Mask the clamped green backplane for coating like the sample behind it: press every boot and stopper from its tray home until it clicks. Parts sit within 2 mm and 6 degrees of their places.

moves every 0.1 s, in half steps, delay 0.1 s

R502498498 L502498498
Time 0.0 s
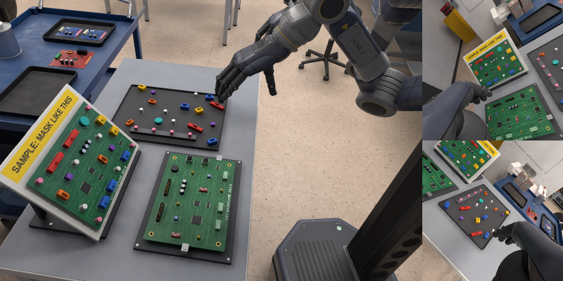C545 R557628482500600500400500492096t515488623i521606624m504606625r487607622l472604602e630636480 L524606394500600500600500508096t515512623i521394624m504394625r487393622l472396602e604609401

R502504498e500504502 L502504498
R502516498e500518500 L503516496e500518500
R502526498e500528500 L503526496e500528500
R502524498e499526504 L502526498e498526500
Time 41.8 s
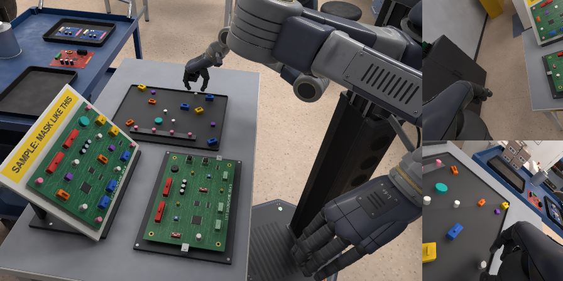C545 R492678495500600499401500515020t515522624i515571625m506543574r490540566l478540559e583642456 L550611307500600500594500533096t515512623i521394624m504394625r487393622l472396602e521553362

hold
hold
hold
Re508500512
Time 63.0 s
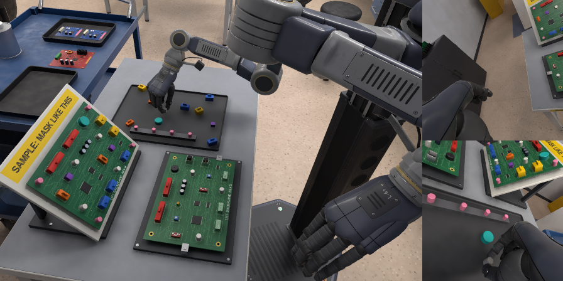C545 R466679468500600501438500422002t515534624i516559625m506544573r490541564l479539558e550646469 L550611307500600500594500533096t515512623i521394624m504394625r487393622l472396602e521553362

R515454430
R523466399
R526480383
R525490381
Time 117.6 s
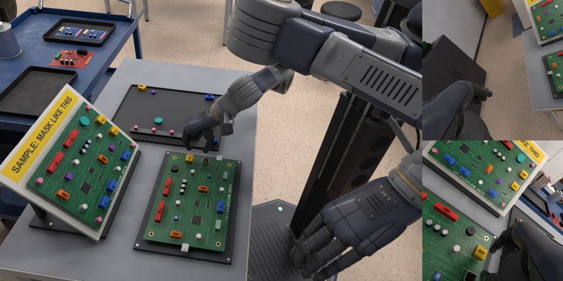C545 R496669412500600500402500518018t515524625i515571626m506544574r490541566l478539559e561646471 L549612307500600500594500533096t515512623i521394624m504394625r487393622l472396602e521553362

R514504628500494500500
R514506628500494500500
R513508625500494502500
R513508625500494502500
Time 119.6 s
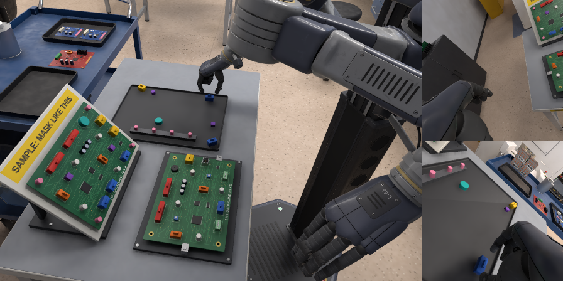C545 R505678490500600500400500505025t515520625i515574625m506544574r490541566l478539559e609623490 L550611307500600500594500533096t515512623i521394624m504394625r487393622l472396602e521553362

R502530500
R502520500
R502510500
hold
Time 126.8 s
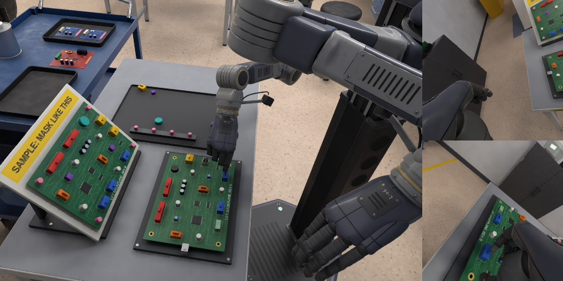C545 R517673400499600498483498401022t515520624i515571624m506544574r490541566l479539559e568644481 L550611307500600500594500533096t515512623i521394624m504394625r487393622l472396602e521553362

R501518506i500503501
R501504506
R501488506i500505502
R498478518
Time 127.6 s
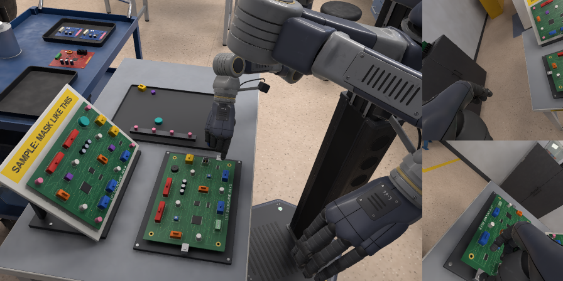C545 R514669416500600500487500401024t515520624i515574625m506544574r490541566l479539559e573643486 L550611307500600500594500533096t515512623i521394624m504394625r487393622l472396602e521553362

R480512627500488500500
R478514626500488500500
R479514620502488500500
R484522599502490500500
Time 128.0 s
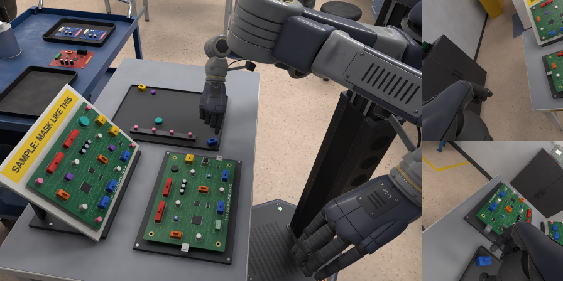C545 R510672443499600499496499400024t515520624i515574625m506544574r490541566l479539559e579641486 L550611307500600500594500533096t515512623i521394624m504394625r487393622l472396602e521553362

R489532571500494498500
R495534542
R498530518502498500500
R501518504
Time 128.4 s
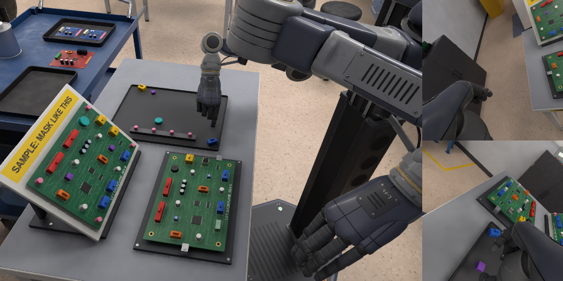C545 R508679454500600499499499400024t515520624i515574625m506544574r490541566l479539559e579642485 L550611307500600500594500533096t515512623i521394624m504394625r487393622l472396602e521553362

hold
hold
hold
R502510500t500508500i500493500
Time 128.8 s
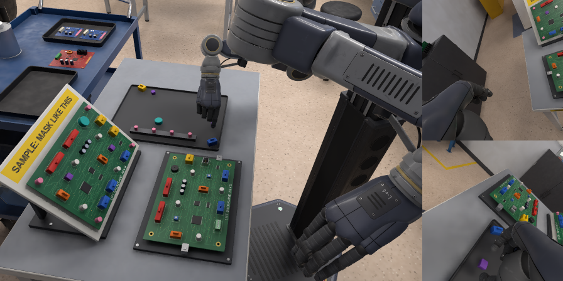C545 R508679454499600500500500400024t515520624i515574625m506544574r490541566l479539559e579642485 L550611307500600500594500533096t515512623i521394624m504394625r487393622l472396602e521553362

R502520500t500511500i500489500
R502518500t500511500i500489500
R502512500t500510500i501489500
R502506500500500500500t500499500i500499500
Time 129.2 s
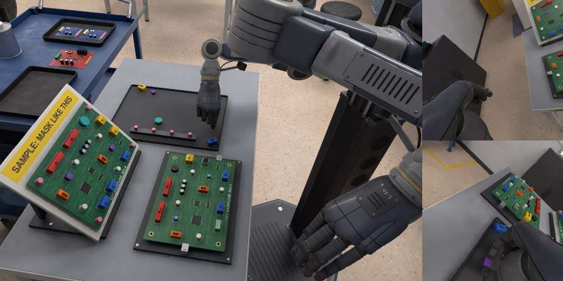C545 R508683454500600500500500400007t515531624i515563625m507544574r490541566l479539559e579641485 L550611307500600500594500533096t515512623i521394624m504394625r487393622l472396602e521553362

Rt500500501i500498500
Rt500500499
Ri500498500m500500499r500500499l500500499
Rt500502499i500498499
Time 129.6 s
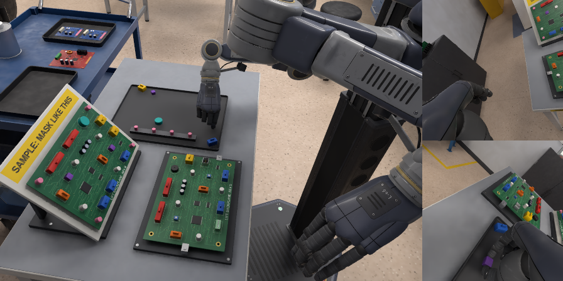C545 R508683454500600500500500400005t515532624i516560626m506544574r490541565l479539559e580641486 L550611307500600500594500533096t515512623i521394624m504394625r487393622l472396602e521553362

hold
Rm500500499
R502498500502500498500i500499500
hold
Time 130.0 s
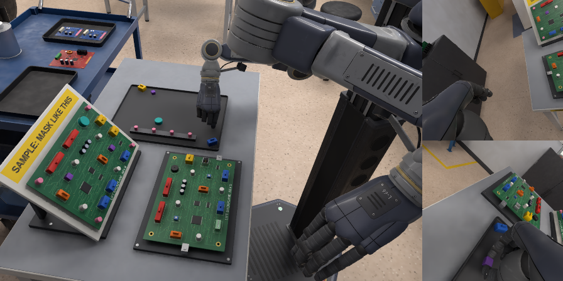C545 R508683454500600500500500400005t515532624i516560625m507544573r490541565l479539558e579641485 L550611307500600500594500533096t515512623i521394624m504394625r487393622l472396602e521553362

R502500500500500500500
R502500500
hold
R502494500
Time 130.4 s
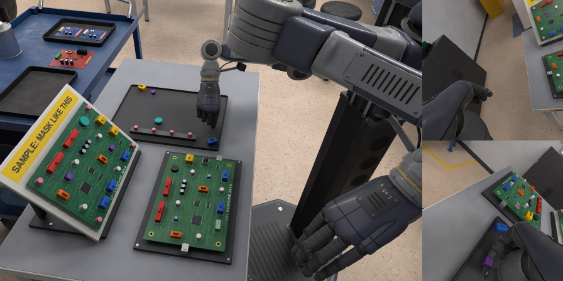C545 R508683454500600500500500400004t515532624i516560625m507544573r490541565l479539558e579642485 L550611307500600500594500533096t515512623i521394624m504394625r487393622l472396602e521553362

R502486500
R500470498e494502501
R501458486500502500500e490504498
R500454451500504500500
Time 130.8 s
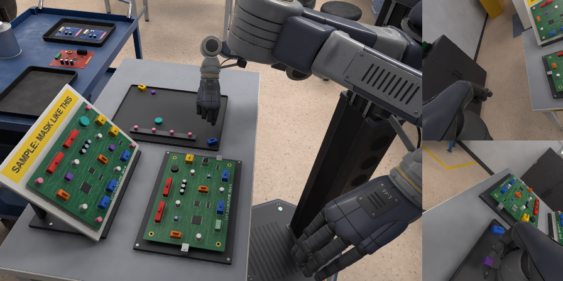C545 R508677452500600500499500400004t515532624i516560625m507544573r490541565l479539558e578642485 L550611307500600500594500533096t515512623i521394624m504394625r487393622l472396602e521553362

R498456412500506500500
R497468387500508500500
R497480379500508500500
R497488379500508500500
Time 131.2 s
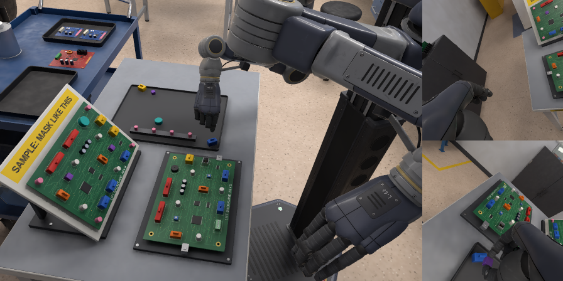C545 R507671430501600501494501400004t515532624i516560625m507544573r490541565l479539558e572644481 L550611307500600500594500533096t515512623i521394624m504394625r487393622l472396602e521553362

R497490379498510502500
R497490379498510502500
R498492383500508502500
R498504403500506502500
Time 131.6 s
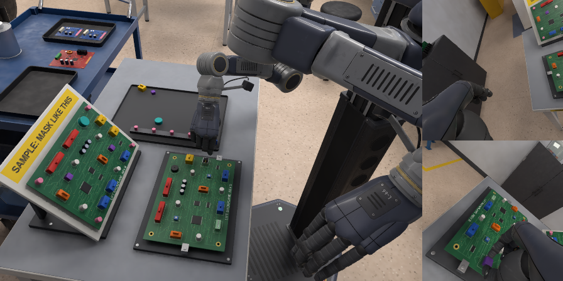C545 R505669404500600501487501401004t515532624i516560625m507544573r490541565l479539558e563646470 L550611307500600500594500533096t515512623i521394624m504394625r487393622l472396602e521553362

R498520430
R499528463498502500500
R502528488
R502518502
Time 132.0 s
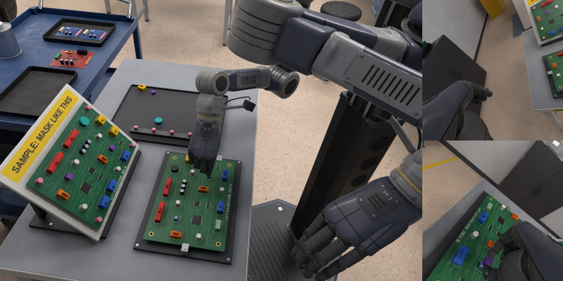C545 R505674393501600501485501401004t515532624i516560625m507544573r490541565l479539558e561646466 L550612307500600500594500533096t515512623i521394624m504394625r487393622l472396602e521553362

R501506504
hold
hold
R502500502500502500500
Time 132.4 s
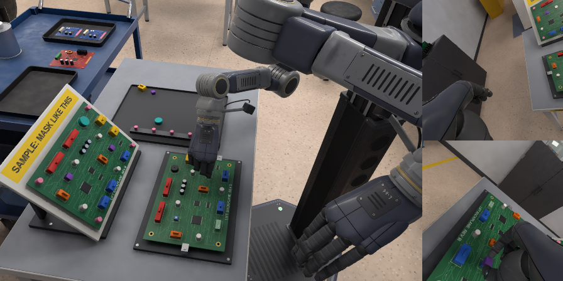C545 R505675393500600500485500401004t515532624i516560625m507544573r490541565l479539558e562646467 L550611307500600500594500533096t515512623i521394624m504394625r487393622l472396602e521553362

R501500504500504502500
R501504504
R502510502
R502512500
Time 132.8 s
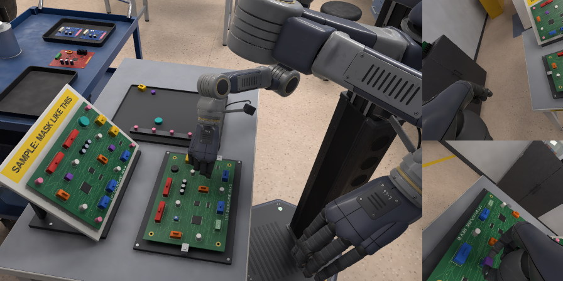C545 R505676394500600500483500401004t515532624i516560625m507544573r490541565l479539558e562646468 L550611307500600500594500533096t515512623i521394624m504394625r487393622l472396602e521553362

R502510500
R502508502
R502506502
hold
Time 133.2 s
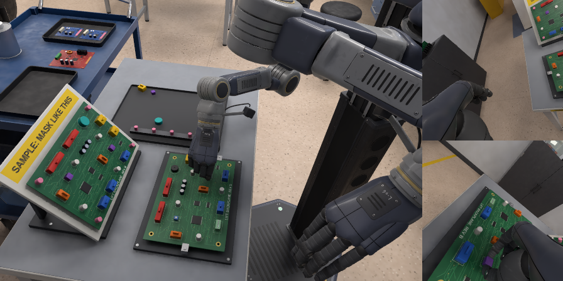C545 R505678394500600500484500401004t515532624i516560625m507544573r490541565l479539558e562646469 L550612307500600500594500533096t515512623i521394624m504394625r487393622l472396602e521553362

hold
hold
hold
hold
R502502502t500501500i500499500
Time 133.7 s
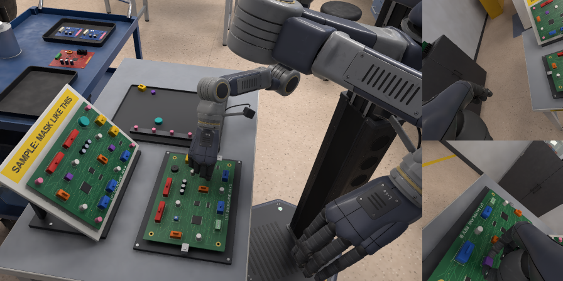C545 R505678394500600500484500401004t515532624i516560625m507544573r490541565l479539558e562646469 L550611307500600500594500533096t515512623i521394624m504394625r487393622l472396602e521553362

Rt500499500i500501500
R502498500t500498500i500502500
R502488500t500497500i500503500
R502480502t500498500
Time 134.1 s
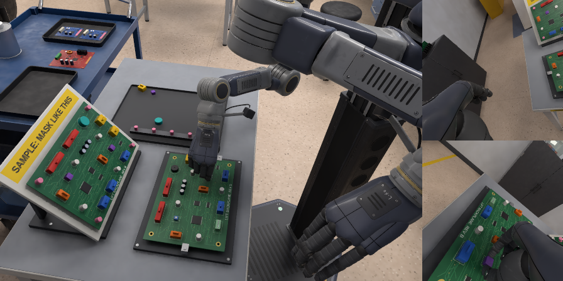C545 R505678394500600500483500401006t515531624i516561625m507544573r490541565l479539558e562646469 L550611307500600500594500533096t515512623i521394624m504394625r487393622l472396602e521553362

R501480504i499503500m500500501r500500501
R501484506l500500501
R502492519t500499500
R502498529i500501500m500500501
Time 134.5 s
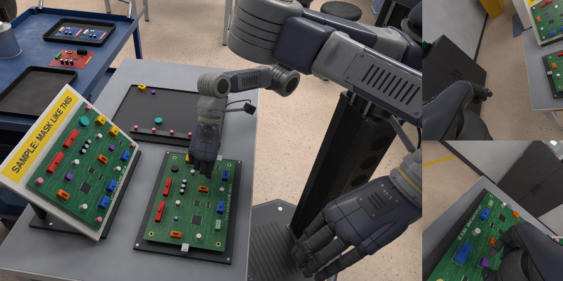C545 R505675394500600500484500401009t515530624i515564625m507544573r490541565l479539559e562646468 L550611307500600500594500533096t515512623i521394624m504394625r487393622l472396602e521553362

R503508523
R502516511
R502520502
R501524504
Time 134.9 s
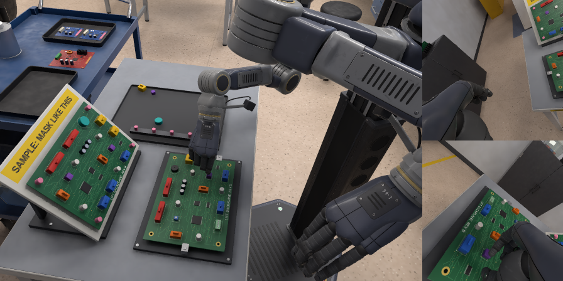C545 R505676398499600499483499401010t515529624i515563625m507544574r490541566l479539559e564646471 L550611307500600500594500533096t515512623i521394624m504394625r487393622l472396602e521553362

R503526507
R503520507i499504501
R503506507i499505502
R503488507
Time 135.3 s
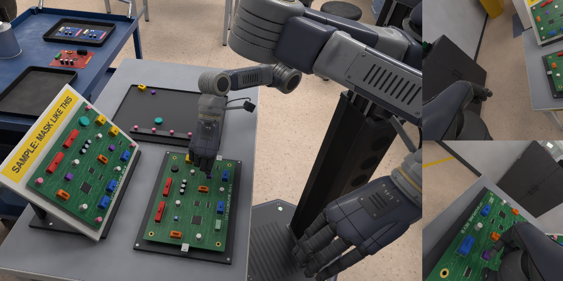C545 R505676398499600498483498401009t515529624i515562624m507544574r490541566l479539559e564646471 L550612307500600500594500533096t515512623i521394624m504394625r487393622l472396602e521553362

R502472511502496498500
R502462519500488500500i500501500
R507474557502468500500i500499499
R510490592502448500500
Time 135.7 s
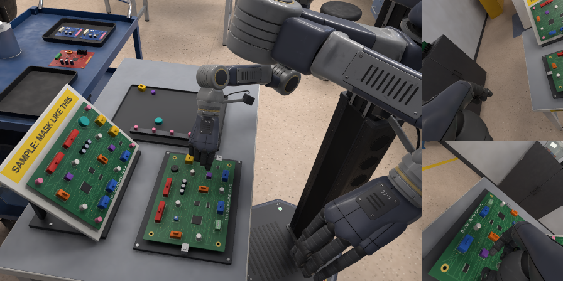C545 R505671400500600499487499401011t515529624i515566626m507544574r490541566l479539559e563646470 L549612307500600500594500533096t515512623i521394624m504394625r487393622l472396602e521553362

R508504610500438500500i500499500
R505512611500438500500
R505516593500452498500
R506518571500470498500
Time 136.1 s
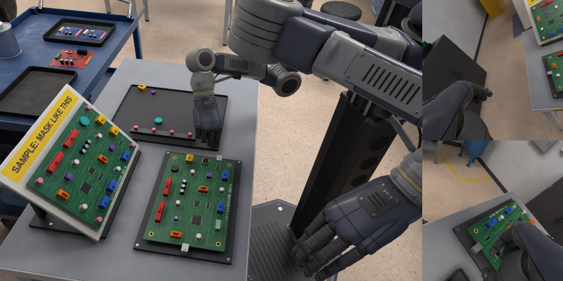C545 R507671422499600500529500404011t515529624i515565625m507544574r490541566l479539559e563646468 L550611307500600500594500533096t515512623i521394624m504394625r487393622l472396602e521553362

R505522544500484498500
R503522523502492498500
R502512511
hold
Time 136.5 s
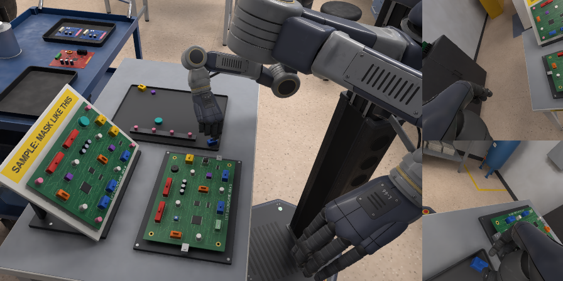C545 R507676433500600500543500410011t515529624i515565626m507544574r490541566l479539559e563646467 L550611307500600500594500533096t515512623i521394624m504394625r487393622l472396602e521553362

R502500500
hold
R502504500t500498500i500502500
R502518500
R504534501500498502500
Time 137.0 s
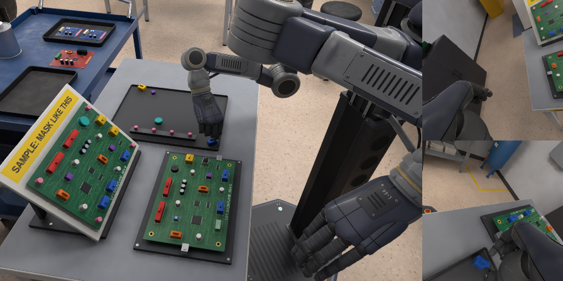C545 R507677433500600500543500410011t515528624i515565626m507544574r490541566l479539559e563646467 L550611307500600500594500533096t515512623i521394624m504394625r487393622l472396602e521553362

R502532500
R502520502
R502508502
R502502500
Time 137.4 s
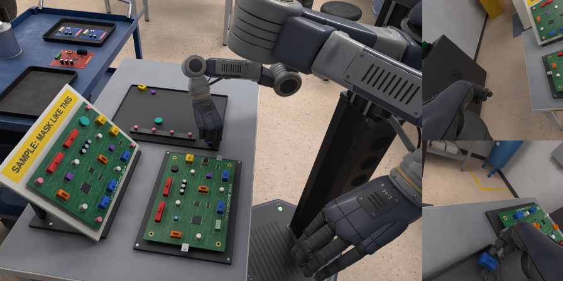C545 R507683433500600500544500410013t514527624i515567626m507544574r490541566l479539559e565646469 L550611307500600500594500533096t515512623i521394624m504394625r487393622l472396602e521553362

hold
hold
Rt500504500i500495500
Ri500494500
Rt500504500i500494500
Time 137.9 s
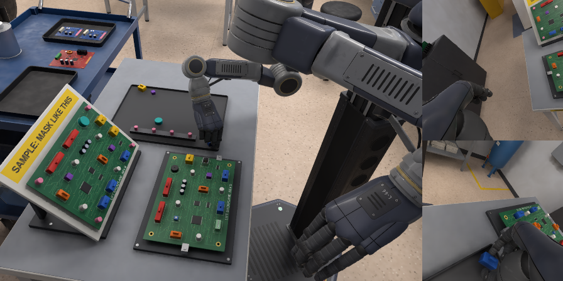C545 R507683433499600500544500410011t515529624i515564626m507544574r490541566l479539559e565646469 L550611307500600500594500533096t515512623i521394624m504394625r487393622l472396602e521553362

Rt501504500i501495500
hold
Rt501500500i500497499
Rt500499500m500500499r500500499
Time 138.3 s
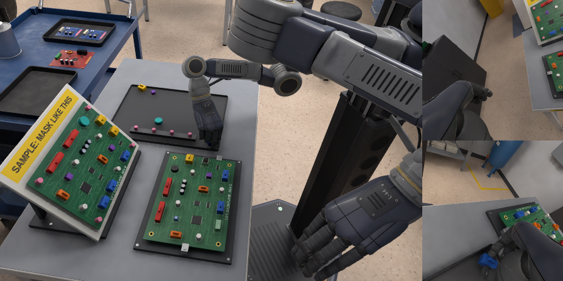C545 R507683433499600500544500410006t515531624i516560626m507544574r490541566l479539559e565646469 L550611307500600500594500533096t515512623i521394624m504394625r487393622l472396602e521553362

Ri500498499l500500499
Rt500501500m500500498
hold
hold
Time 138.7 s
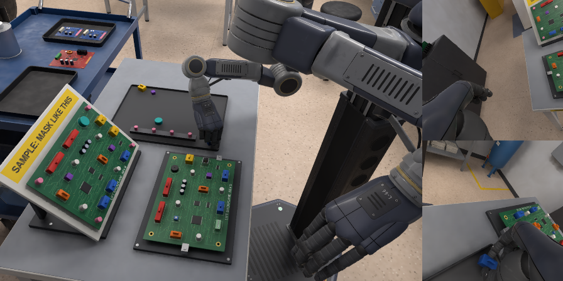C545 R507683433499600500544500410007t515530625i516559625m507544573r490541565l478539558e565646469 L550611307500600500594500533096t515512623i521394624m504394625r487393622l472396602e521553362

hold
hold
R502494500
R502486500
R502476500500504500500
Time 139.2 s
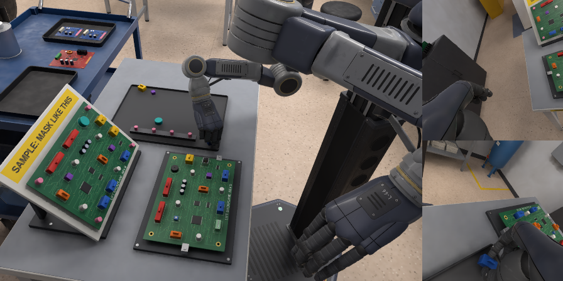C545 R507682433500600500544500410007t515530625i516559625m507544572r490541565l478539558e565646469 L550611307500600500594500533096t515512623i521394624m504394625r487393622l472396602e521553362

R501468494500514500500
R504458472500534500500
R505454448500554500500
R506468432500566500500
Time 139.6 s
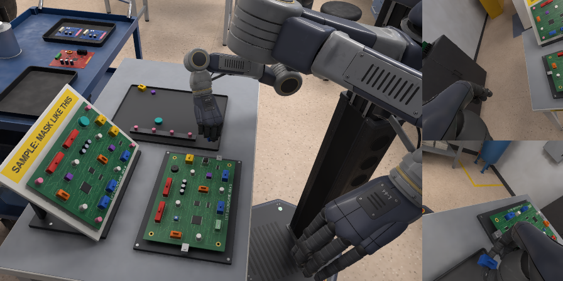C545 R507676430499600500532500405007t515530625i516559625m507544572r490541565l478539558e566646470 L550611307500600500594500533096t515512623i521394624m504394625r487393622l472396602e521553362

R506484420500568500500e516492550
R506492413500568500500e503494544
R506492413498566502500
R506494413498566502500
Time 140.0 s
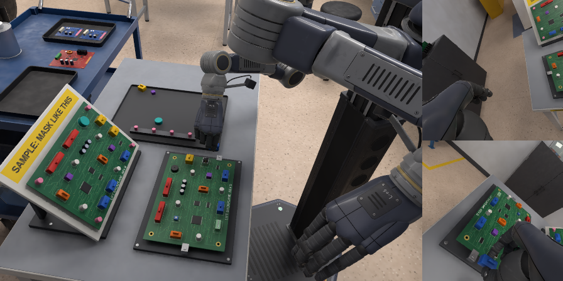C545 R508671411501600502477502403007t515530625i516559625m507544572r490541565l478539558e568645480 L550611307500600500594500533096t515512623i521394624m504394625r487393622l472396602e521553362

R506494413500568502500
R506494413500568502500
R506492413500566502500
R506494413500566502500
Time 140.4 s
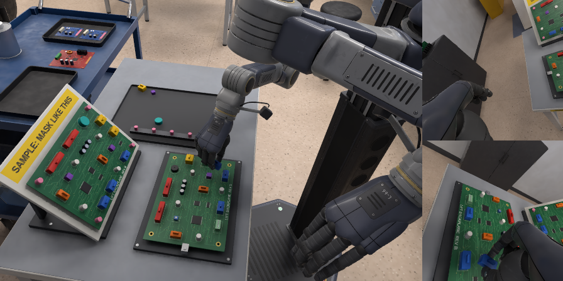C545 R509670394501600501438502422007t515530625i516559625m507544572r490541565l478539558e564646476 L550611307500600500594500533096t515512623i521394624m504394625r487393622l472396602e521553362

R506494413500568502500
R506492413498568502500
R505492415498568502500
R505494415500568500500
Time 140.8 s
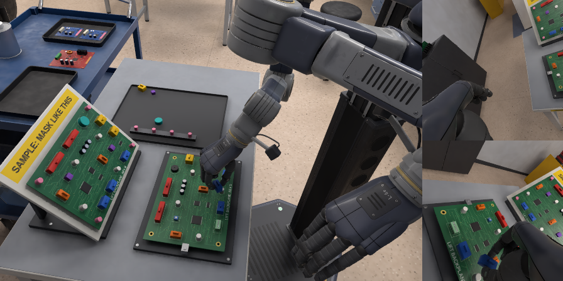C545 R510669373501600500405501468007t515530625i516559625m507544572r490541565l478539558e556644449 L550612307500600500594500533096t515512623i521394624m504394625r487393622l472396602e521553362

R507496418500564500500
R506506434500548502500
R503518456500532502500
R503522478498518500500
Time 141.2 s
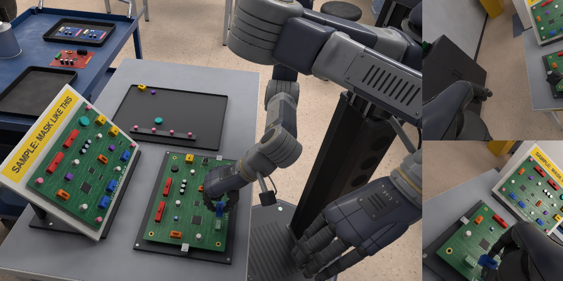C545 R511670356500600501400500509007t515530625i516559625m507544572r490541565l478539558e555635428 L550612307500600500594500533096t515512623i521394624m504394625r487393622l472396602e521553362

R501520494
R502512502498502500500
hold
hold
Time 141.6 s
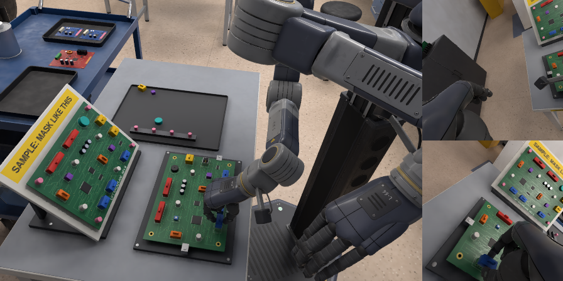C545 R511673354500600500401500515007t515530625i516559625m507544572r490541565l478539558e555634427 L550611307500600500594500533096t515512623i521394624m504394625r487393622l472396602e521553362

Rt500501499
hold
R500498502
R497500504
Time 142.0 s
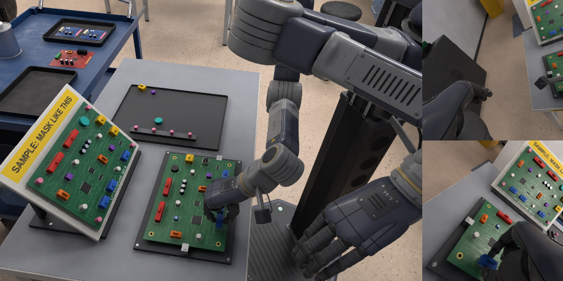C545 R511673354500600500401500515007t515530624i516559625m507544572r490541565l478539558e555634427 L550612307500600500594500533096t515512623i521394624m504394625r487393622l472396602e521553362

R497506504
R499510504
R502510502
R502510502
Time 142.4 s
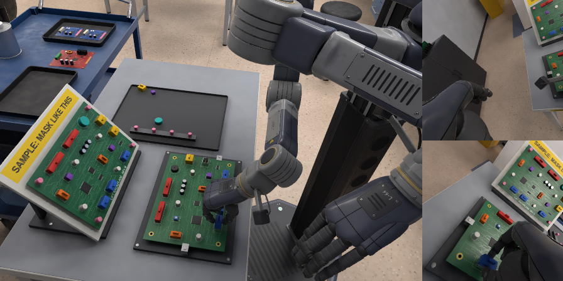C545 R510675354500600500401500515007t515529624i516559625m507544572r490541565l478539558e555634427 L550612307500600500594500533096t515512623i521394624m504394625r487393622l472396602e521553362

R502508502
R502506502
hold
hold
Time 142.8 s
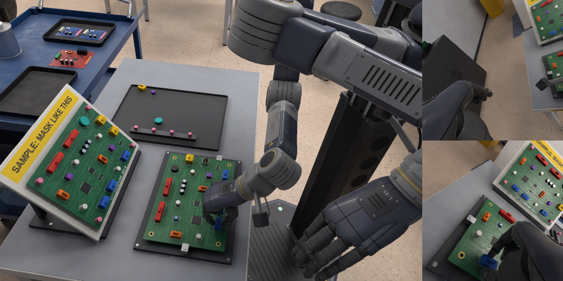C545 R510677354500600500401500515007t515530624i516559625m507544572r490541565l478539558e555635427 L550612307500600500594500533096t515512623i521394624m504394625r487393622l472396602e521553362

hold
hold
Ri500499500
R501498504
hold
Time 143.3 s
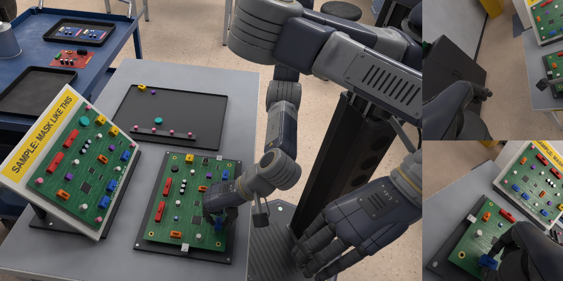C545 R510677354500600500401500515007t515530624i516559625m507544572r490541565l478539558e555635427 L550612307500600500594500533096t515512623i521394624m504394625r487393622l472396602e521553362

hold
hold
R502504502t500501500i500499500
R502506502t500501500i500501500
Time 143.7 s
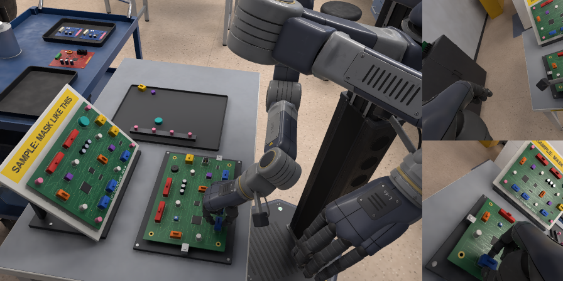C545 R510677354500600500401500515007t515530624i516559626m507544572r490541565l478539558e555635427 L550612307500600500594500533096t515512623i521394624m504394625r487393622l472396602e521553362

R502504502t500498500i500502500
R502498502t500497500i500503500
R502482502t500495500i499504500
R502466502t500490500i499512500m500500501
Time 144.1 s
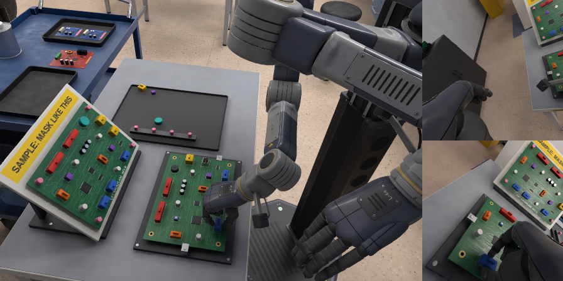C545 R510676354500600500401500515011t515527624i515562626m507544572r490541565l478539558e555635427 L550612307500600500594500533096t515512623i521394624m504394625r487393622l472396602e521553362

R505466503t500487500i499516499r500500501l500500501
R512478502t500492500m500500501
R524488501502502502500t500496500i500507500
R535494497m499500501
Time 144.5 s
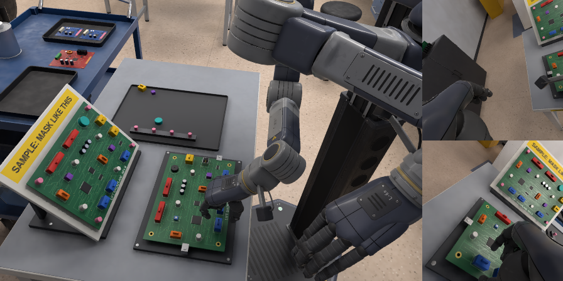C545 R513671354500600500401500515030t515516624i515578625m507544573r490541566l478539559e556634427 L550612307500600500594500533096t515512623i521394624m504394625r487393622l472396602e521553362

R535498497500500500500l501500500
R529500500
R516508501
R505516503i500499500
